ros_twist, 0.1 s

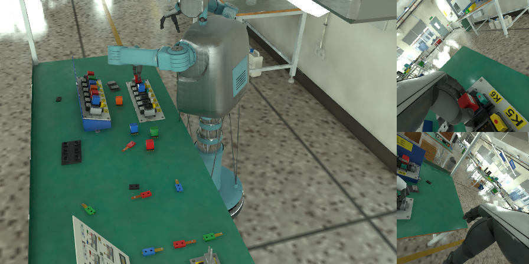R 441 -320 1076, 0 0 -100, 100 0 0, 96, tips 15 -11 123, 21 104 124, 4 105 125. L 497 -44 866, 0 1 -100, -72 69 1, 28, tips 15 -25 124, 21 -68 125, 4 -68 125. Base. Camera -743 1645 1993, 36 -72 -59, -89 -46 3

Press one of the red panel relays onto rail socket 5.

right_twist: {linear: {x: 0.000, y: 0.000, z: 0.000}, angular: {x: 0.00, y: 0.00, z: 0.00}}
right_gripper: {position: 0.096}
right_thumb: {thumb_x: 0.000, thumb_y: 0.000, thumb_z: 0.000}
right_index: {index_x: 0.000, index_y: 0.000, index_z: 0.000}
right_middle: {middle_x: 0.000, middle_y: 0.000, middle_z: 0.000}
left_twist: {linear: {x: 0.000, y: 0.000, z: 0.000}, angular: {x: 0.00, y: 0.00, z: 0.00}}
left_gripper: {position: 0.032}
left_thumb: {thumb_x: 0.000, thumb_y: 0.013, thumb_z: 0.009}
left_index: {index_x: 0.000, index_y: 0.000, index_z: 0.000}
left_middle: {middle_x: 0.000, middle_y: -0.014, middle_z: 0.001}
cmd_vel: {linear: {x: 0.000, y: 0.000}, angular: {z: 0.00}}
